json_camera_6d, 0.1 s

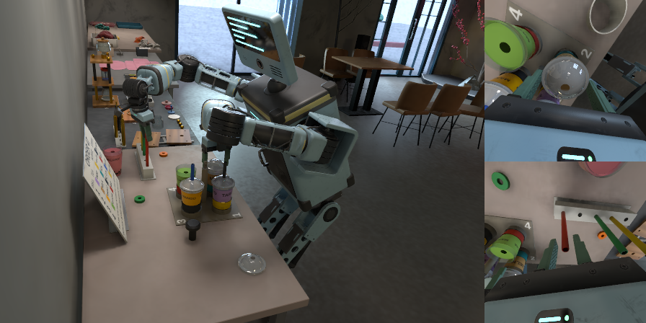R -387 -102 1418, 5 82 57, -65 -40 65, 31. L -104 11 1373, -9 88 46, 84 -18 51, 84. Base. Camera 784, 10 -88 -46
{"right": {"position": [-0.387, -0.102, 1.418], "rotation": [-0.759, 0.403, -0.511, -0.649, -0.404, 0.645], "gripper": 0.031}, "left": {"position": [-0.104, 0.011, 1.373], "rotation": [-0.528, -0.439, 0.727, 0.844, -0.176, 0.507], "gripper": 0.084}, "base": [0.000, 0.000, 0.000]}

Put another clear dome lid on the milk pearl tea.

{"right": {"position": [-0.388, -0.094, 1.422], "rotation": [-0.759, 0.402, -0.511, -0.648, -0.404, 0.645], "gripper": 0.031}, "left": {"position": [-0.105, 0.015, 1.375], "rotation": [-0.529, -0.439, 0.727, 0.843, -0.175, 0.508], "gripper": 0.082}, "base": [0.000, 0.000, 0.000]}
